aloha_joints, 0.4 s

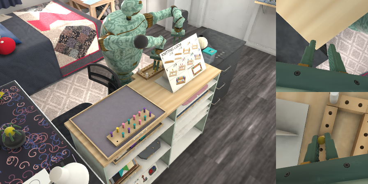R joints 122 -2 -112 107 136 -108 29, 398 -29 53, 13 -41 -90, -95 -30 0, 14. L joints 100 82 -78 136 138 -120 -144, 358 332 102, -1 0 -100, -86 -50 0, 28. Torso joints 236. Base. Camera 1181 -1167 1050, -48 56 -67, 77 64 -2
[1.741, 1.430, -1.356, 2.376, 2.405, -2.096, -2.516, 0.25, 2.128, -0.029, -1.956, 1.865, 2.368, -1.886, 0.510, 0.12, 0.236, 0.000, 0.000, 0.000]

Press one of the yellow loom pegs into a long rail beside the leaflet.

[1.741, 1.427, -1.356, 2.372, 2.406, -2.098, -2.516, 0.25, 2.102, -0.029, -1.973, 1.869, 2.334, -1.869, 0.512, 0.00, 0.236, 0.000, 0.000, 0.000]
